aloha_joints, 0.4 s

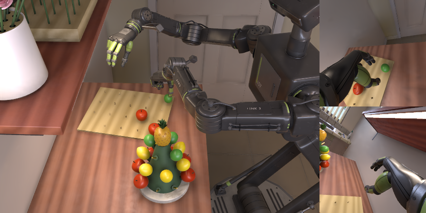R joints 68 46 -37 84 97 -57 -26, 612 -201 295, 38 43 -82, 53 63 57, 58, tips 15 10 124, 23 83 126, 6 83 126, -10 41 66, -22 39 59. L joints 86 -9 -90 75 74 -54 26, 424 -249 99, -5 -2 -100, -45 89 0, 53, tips 15 -13 124, 24 -80 126, 6 -80 126, -10 -40 66, -21 -39 59. Torso joints 408. Base. Camera 623 878 1015, -11 -74 -66, -99 17 -2
[1.509, -0.164, -1.569, 1.311, 1.291, -0.950, 0.455, 0.55, 0.015, -0.013, 0.124, 0.024, -0.080, 0.126, 0.006, -0.080, 0.126, -0.010, -0.040, 0.066, -0.021, -0.039, 0.059, 1.180, 0.811, -0.642, 1.472, 1.690, -0.989, -0.454, 0.61, 0.015, 0.010, 0.124, 0.023, 0.083, 0.126, 0.006, 0.083, 0.126, -0.010, 0.041, 0.066, -0.022, 0.039, 0.059, 0.408, 0.000, 0.000, 0.000]

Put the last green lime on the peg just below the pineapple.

[1.485, -0.240, -1.626, 1.276, 1.210, -0.920, 0.507, 0.55, 0.015, -0.012, 0.124, 0.024, -0.081, 0.126, 0.006, -0.081, 0.126, -0.010, -0.040, 0.066, -0.021, -0.039, 0.059, 1.185, 0.808, -0.643, 1.470, 1.688, -0.992, -0.450, 0.61, 0.015, 0.010, 0.124, 0.023, 0.083, 0.126, 0.006, 0.084, 0.126, -0.010, 0.041, 0.065, -0.021, 0.039, 0.059, 0.406, 0.000, 0.000, 0.000]
